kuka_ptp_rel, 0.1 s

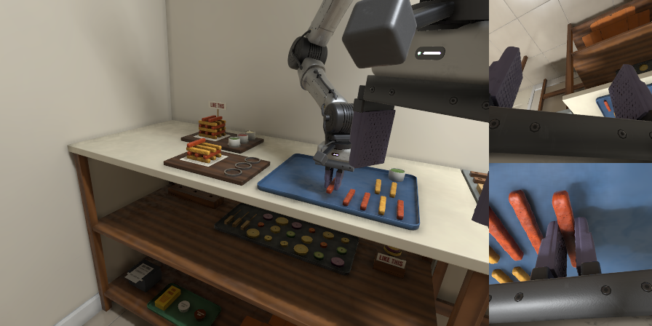R joints 4 38 -76 105 14 -70 39, 158 -158 42, 0 0 -100, 56 -83 -1, 13. L joints 29 36 -44 104 46 -100 44, 461 229 266, 0 0 -100, 0 -100 0, 94. Torso joints 671. Base. Camera 680 353 346, -42 -84 -35, -90 44 4

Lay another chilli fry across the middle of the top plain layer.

R: PTP_REL {A1 0.87, A2 2.45, A3 0.94, A4 1.09, A5 2.22, A6 0.78, A7 -1.40}
R: GRIP(10.3)
L: PTP_REL {A1 -0.02, A2 0.10, A3 0.03, A4 0.04, A5 0.03, A6 -0.01, A7 -0.04}
